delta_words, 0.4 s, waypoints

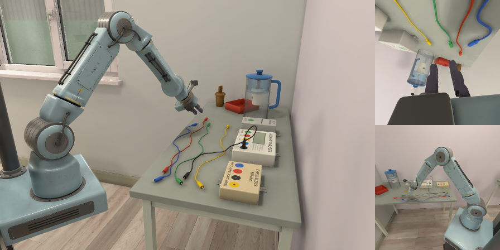R 55 376 1202, 59 69 41, -80 42 43, 21. Base. Camera 1268, 0 35 94, 100 0 0

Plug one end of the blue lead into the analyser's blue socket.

R left 16 down 14 away 36 tipaway 11 cw 10 tipleft 9 B500500500
